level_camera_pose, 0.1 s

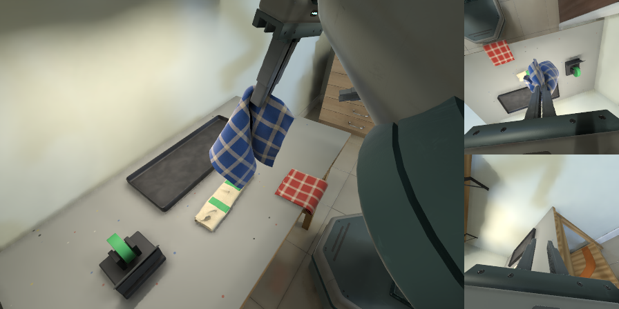R 444 475 866, -95 24 22, 31 88 36, 29. L 43 204 378, -32 95 7, -67 -18 -72, 4. Base. Camera 1378, -3 67 74, 100 5 0
R611619466405524522531588536029 L511551345468595507433482428004 B500500500

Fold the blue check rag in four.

R611619467405524522531588536029 L511551345468594507433482428007
